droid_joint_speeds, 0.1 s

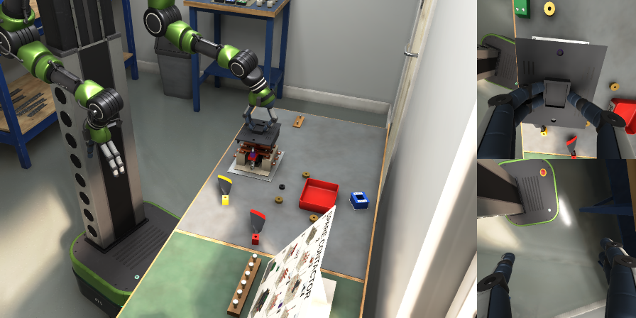R joints -7 -31 106 6 -112 11, 175 -201 889, 4 -1 -100, 100 -5 4, 126, tips 0 -75 146, 12 74 147, -12 74 147. L joints 4 -10 93 -12 -46 -161, 450 261 904, -2 -1 -100, 95 30 -3, 32, tips 0 24 145, 12 -25 146, -12 -25 146. Torso joints 841. Base. Camera 1186 -874 1732, -48 66 -58, 80 60 2

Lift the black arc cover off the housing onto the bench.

[0.00, 0.00, 0.00, 0.00, 0.00, 0.00, 0.00, 0.000, 0.000, 0.000, 0.000, 0.000, 0.000, 0.000, 0.000, 0.000, 0.31, 0.12, 0.15, -0.46, -0.44, 0.79, 0.86, 0.000, 0.000, 0.000, 0.000, 0.000, 0.000, 0.000, 0.000, 0.000, 0.000, 0.000, 0.000, 0.00]
